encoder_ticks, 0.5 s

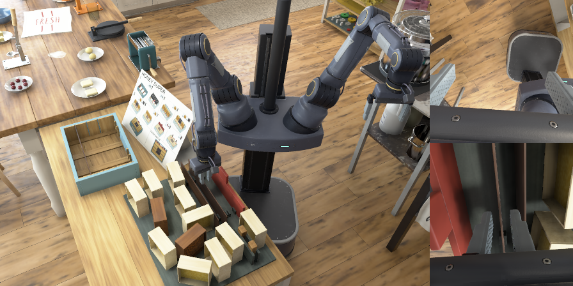R joints 5 27 -5 117 -30 37 -15, 393 -271 131, -1 -1 -100, 50 -86 0, 21. L joints 0 -1 0 84 -20 97 -2, 363 330 455, 0 0 -100, 0 -100 0, 110. Torso joints 573. Base. Camera 1408 -217 1314, -72 -1 -70, -4 100 2
2102,2351,1987,3379,1703,2472,1874,21,2046,2032,2048,3005,1818,3151,2021,110,573,0,0,2048

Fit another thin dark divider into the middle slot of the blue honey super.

2094,2372,1984,3378,1698,2454,1891,21,2046,2032,2048,3005,1819,3151,2021,110,573,0,0,2048
